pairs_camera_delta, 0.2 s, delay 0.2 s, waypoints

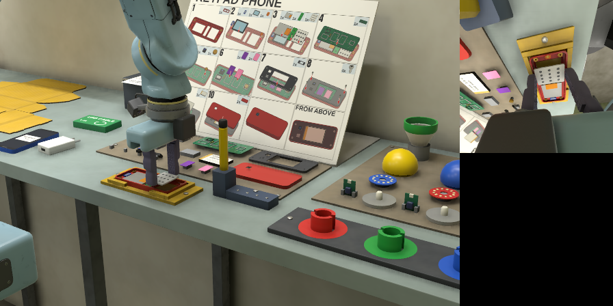R -95 25 1098, 2 94 34, -59 29 -76, 42. Base. Camera 421, -2 -94 -34

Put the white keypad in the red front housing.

position x=+0 y=+0 z=+0 rotation rx=-0.2 ry=+0.2 rz=+0.2 grip=-1
